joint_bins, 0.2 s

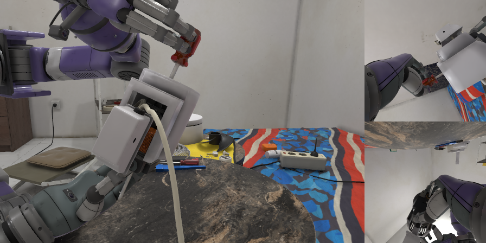R joints 83 1 -26 68 -53 53 -48, 702 108 240, 55 46 69, -41 88 -26, 75, tips 22 4 124, 21 95 125, 4 94 125, -13 93 122. L joints 139 32 -65 101 -151 92 171, 731 163 401, 56 70 -45, -78 63 0, 19, tips 14 -30 124, 23 -64 125, 6 -64 125, -10 -43 55. Torso joints 51. Camera 960 -124 375, -60 77 -23, 79 62 2

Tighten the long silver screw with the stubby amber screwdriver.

128 128 128 128 128 128 128 161 128 128 128 128 128 128 128 128 128 128 128 128 111 155 143 151 141 82 115 11 128 128 128 128 128 128 128 128 128 128 128 128 128
